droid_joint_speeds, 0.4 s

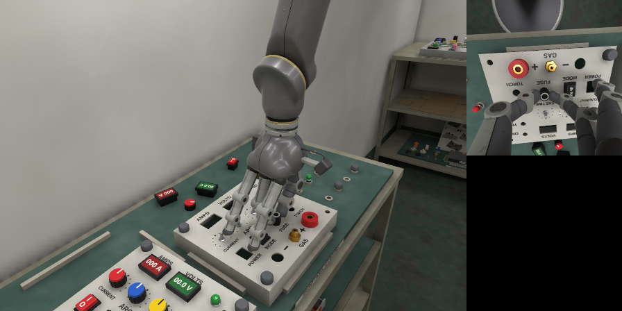R joints -6 41 2 126 3 15 -87, 470 74 85, 0 6 -100, 9 99 6, 13, tips 0 -19 175, 30 98 175, 0 18 177, -30 104 172. Torso joints 942. Base. Camera 179 510 501, 60 -65 -48, -75 -66 -5

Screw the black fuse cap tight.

[-0.45, -0.02, -0.41, 0.07, 1.06, -0.08, 1.31, 1.00, 0.000, 0.000, 0.000, 0.000, 0.000, 0.000, 0.000, 0.000, 0.000, 0.000, -0.009, 0.003, -0.002, 0.000, 0.000, 0.000]
